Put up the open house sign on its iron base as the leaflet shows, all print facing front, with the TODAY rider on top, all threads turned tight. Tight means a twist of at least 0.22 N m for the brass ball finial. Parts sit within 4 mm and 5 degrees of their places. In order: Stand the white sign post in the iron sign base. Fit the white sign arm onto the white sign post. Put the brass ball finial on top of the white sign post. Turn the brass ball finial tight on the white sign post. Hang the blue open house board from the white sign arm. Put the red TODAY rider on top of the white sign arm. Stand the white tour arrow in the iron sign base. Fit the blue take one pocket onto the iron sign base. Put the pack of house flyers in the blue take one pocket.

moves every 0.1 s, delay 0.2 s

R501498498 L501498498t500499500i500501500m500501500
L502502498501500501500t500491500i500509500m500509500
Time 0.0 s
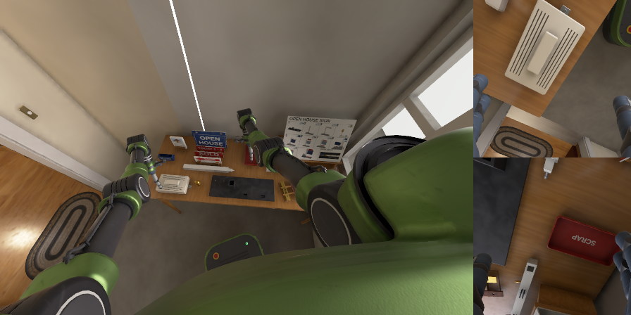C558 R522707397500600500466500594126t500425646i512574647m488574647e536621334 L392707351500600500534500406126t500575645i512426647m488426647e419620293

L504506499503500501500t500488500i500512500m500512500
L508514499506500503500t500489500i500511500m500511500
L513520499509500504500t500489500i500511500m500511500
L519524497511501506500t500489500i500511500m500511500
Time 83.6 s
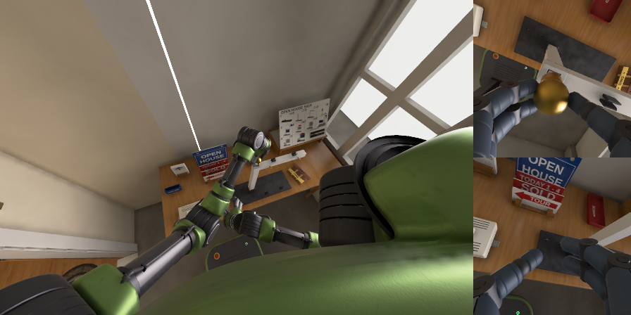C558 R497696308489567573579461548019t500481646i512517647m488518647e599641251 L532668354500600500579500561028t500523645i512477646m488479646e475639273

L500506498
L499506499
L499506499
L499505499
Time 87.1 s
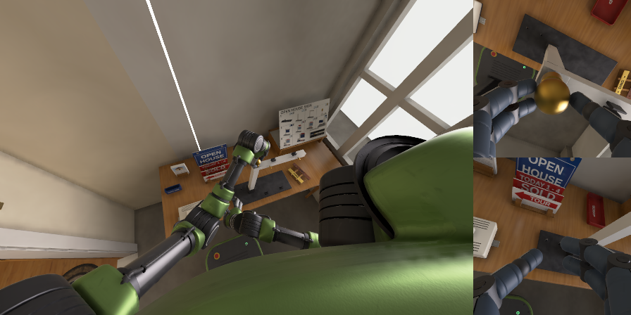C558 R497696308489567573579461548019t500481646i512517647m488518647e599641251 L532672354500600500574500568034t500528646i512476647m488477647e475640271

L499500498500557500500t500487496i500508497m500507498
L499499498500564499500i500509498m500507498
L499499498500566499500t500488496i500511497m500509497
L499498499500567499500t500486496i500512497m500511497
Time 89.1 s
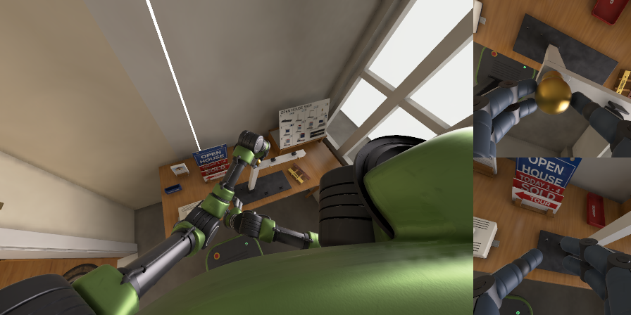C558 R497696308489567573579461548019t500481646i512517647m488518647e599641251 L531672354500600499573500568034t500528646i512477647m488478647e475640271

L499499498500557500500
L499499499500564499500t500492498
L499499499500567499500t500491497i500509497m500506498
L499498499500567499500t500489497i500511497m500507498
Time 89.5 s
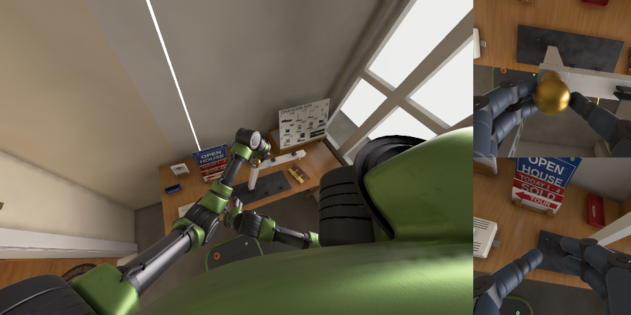C558 R497696308489567573579461548019t500481646i512517647m488518647e599641251 L531673354499600500598501520030t500525645i512477646m488480646e475637276

L499498498500567499500t500487496i500512496m500508497
L499498498499563499500t500490497i500510497m500507498
L500498498499546499500t500497499i500503499m500502499
L500498498499522499500t500501500i500499500m500499500
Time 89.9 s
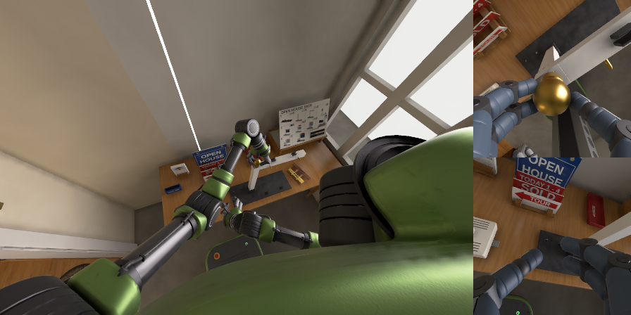C558 R497696308489567573579461548019t500481646i512517647m488518647e599641251 L531673354499600500584501446029t500524645i512477646m488480646e478628286

L501498498500488499500t500503500i500498500m500498500
L501498499500460500500t500503500i500498500m500497500
L500498498500442500500
L500499498500436500500
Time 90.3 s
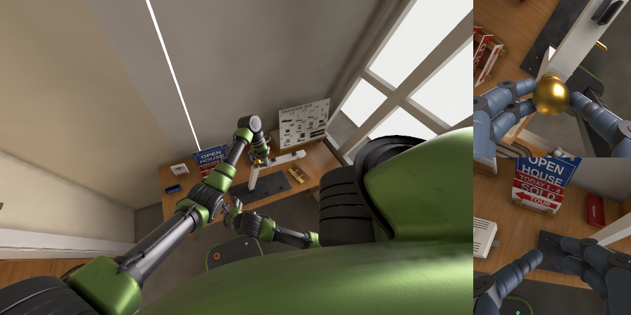C558 R497696308489567573579461548019t500481646i512517647m488518647e599641251 L531672354500600500584500445034t500527645i512474646m488477646e478628286

L500499498500434500500t500499500
L501499499501434500500t500500501i500499500m500497500
L501499499501434499500
L501499499501437499500t500501501i500504500m500503501
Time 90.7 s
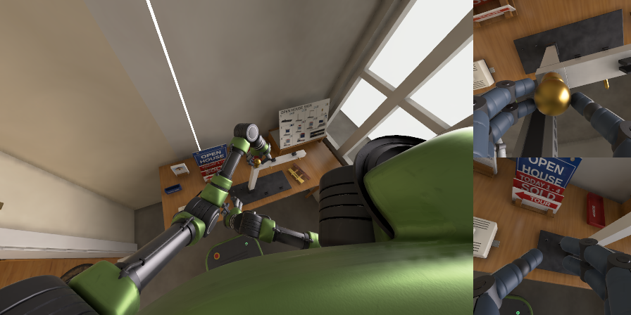C558 R497696308489567573579461548019t500481646i512517647m488518647e599641251 L531672354499600499598501518036t500528645i512473646m488476646e475636277

L501499499501455499500t500501500i500505500m500503501
L500499499501479499500m500504501
L499500498501512500500t500498500i500501500m500501500
L499500498500540500500t500493499i500503499m500503499
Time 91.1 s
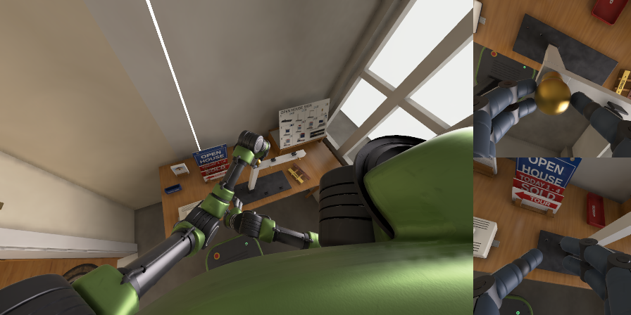C558 R497696308489567573579461548019t500481646i512517647m488518647e599641251 L532672354500600500574500568035t500529646i512476647m488477647e475640271

L499499498500557500500t500486496i500508497m500508497
L499499499500564499500t500485495i500510497m500510497
L499498499500566499500t500486495i500512496m500510497
L499497499500567499500t500485495i500514496m500511497
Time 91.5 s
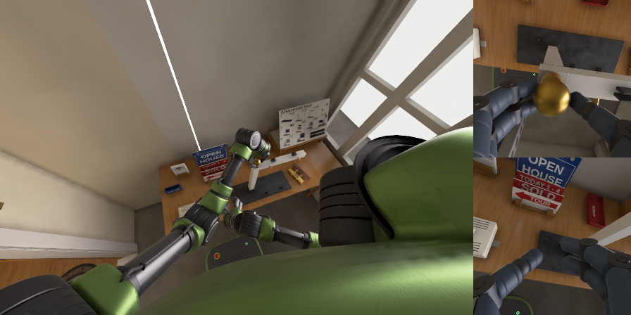C558 R497696308489567573579461548019t500481646i512517647m488518647e599641251 L531673354499600499598501520029t500524645i512477646m488480646e475637276

L499497499500567499500t500483494i500515495m500512496
L499497498500563498500
L500496498499545498500i500516495m500513496
L500497498499525499500
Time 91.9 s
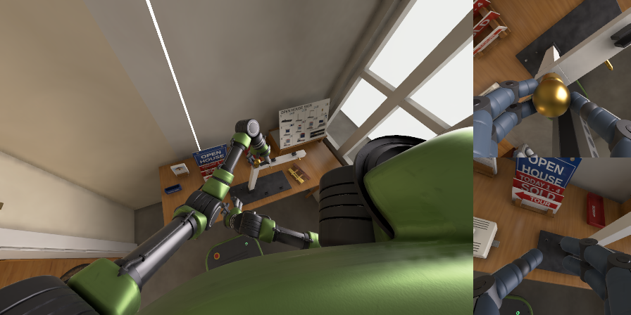C558 R497696308489567573579461548019t500481646i512517647m488518647e599641251 L531673354499600500584501446028t500523644i512477646m488480646e478628286

hold
hold
hold
hold
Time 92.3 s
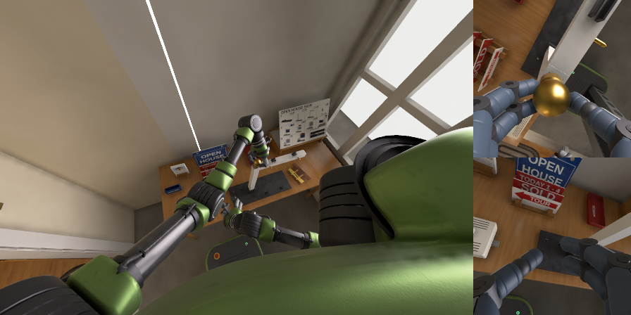C558 R497696308489567573579461548019t500481646i512517647m488518647e599641251 L531673353500600499571500429028t500524644i512477646m488481646e480624289

hold
hold
L500495498
hold
hold
L500495499
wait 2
L499499498
hold
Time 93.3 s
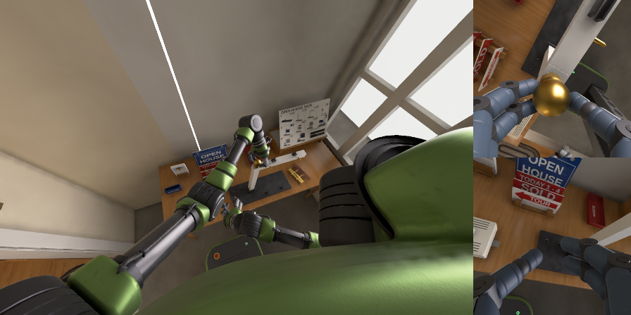C558 R497696308489567573579461548019t500481646i512517647m488518647e599641251 L531673353500600499571500429028t500523644i512477646m488481646e480624289

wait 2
L500498498t500485495i500514496m500511496
L500496498t500493498i500507498m500505498
L501495499t500501500i500500501m500499500
L501495499t500502500i500498500m500499500
L502495499500497500500t500502500i500498500m500498500
L501497499501479500500t500502500i500498499m500498500
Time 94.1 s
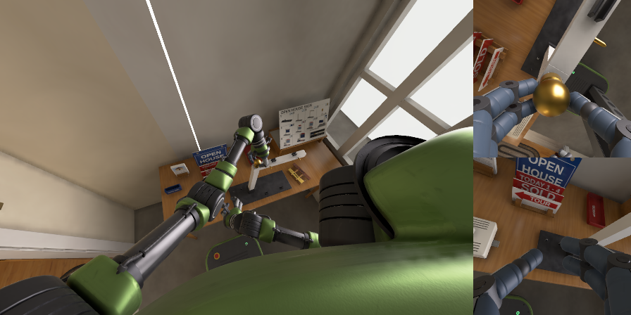C558 R497696308489567573579461548019t500481646i512517647m488518647e599641251 L531673353500600499571500429031t500525645i512476647m488479646e480624289

L500499499501458500500
L499501499500442500500t500500499m500501499
L499500498500436499500t500499500
L500499498500434499500
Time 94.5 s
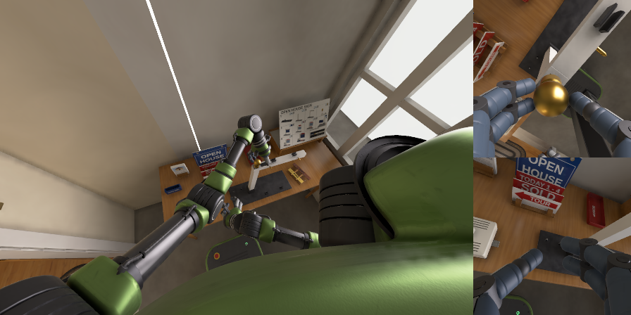C558 R497696308489567573579461548019t500481646i512517647m488518647e599641251 L532672354499600500588501452036t500527645i512474646m488475647e477630284

L500499498500434499500
L500499499500433499500
L500499500501437499500t500502501i500503501m500499501
L500499499501455499500i500504501
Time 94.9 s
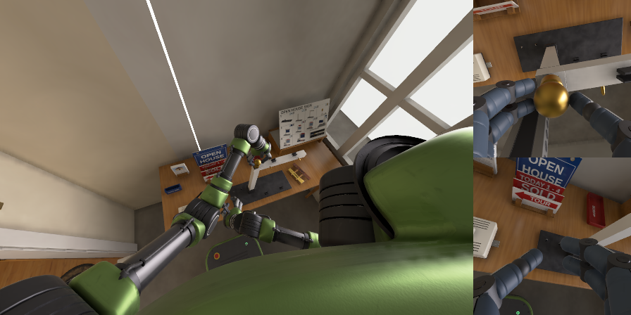C558 R497696308489567573579461548019t500481646i512517647m488518647e600641251 L532672354499600499596501527035t500527645i512474646m488476646e475638275

L500499499501479500500i500504500
L500499498500513500500t500497499i500502499m500503499
L500499498500541500500t500489497i500507498m500509498
L500499498500559500500t500482494i500512496m500514496
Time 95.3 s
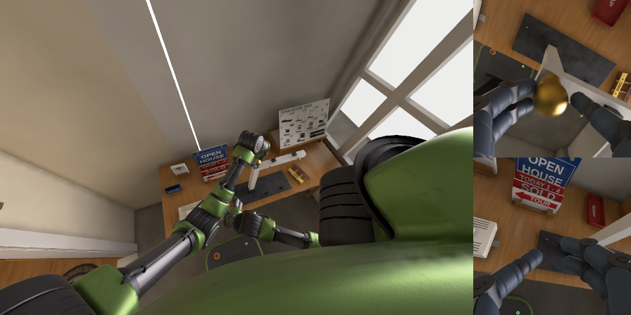C558 R497696308489567573579461548019t500481646i512517647m488518647e599641251 L532672355500600500574500567036t500528646i512476647m488474647e475639272

L500499499501566499500t500482494i500514496m500514496
L500499499500568499500t500482494i500515495m500515495
L500498498500568499500
L500498498500568499500
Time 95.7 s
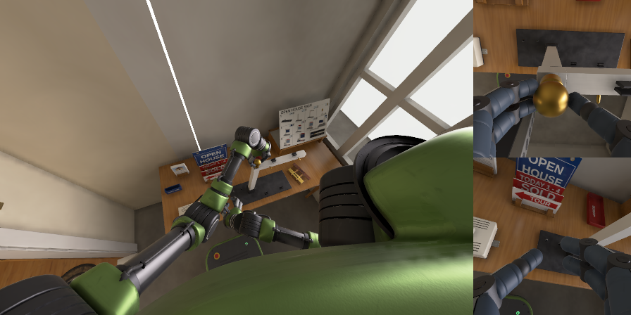C558 R497696308489567573579461548019t500481646i512517647m488518647e599641251 L532672354499600500600501509029t500524644i512478646m488477646e476634279

L499498498500565499500t500487496i500511497m500511497
L500498498499547499500t500496499i500504499m500504499
L500498498499522499500t500501500i500499500m500499500
L500498498500487500500t500502500i500498500m500498500
